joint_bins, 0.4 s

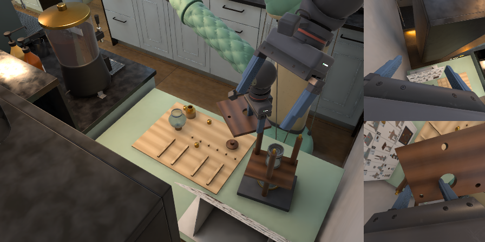R joints 92 10 -103 84 -88 78 -69, 804 153 355, 0 0 -100, -61 -79 0, 67. L joints 124 -12 134 51 71 62 123, 1131 298 772, 56 -20 -81, -40 -91 -6, 110. Torso joints 902. Camera 1533 449 1164, -53 -46 -72, -60 80 -7

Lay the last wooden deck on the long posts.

127 113 131 120 129 131 78 132 128 128 128 128 128 128 128 255 128
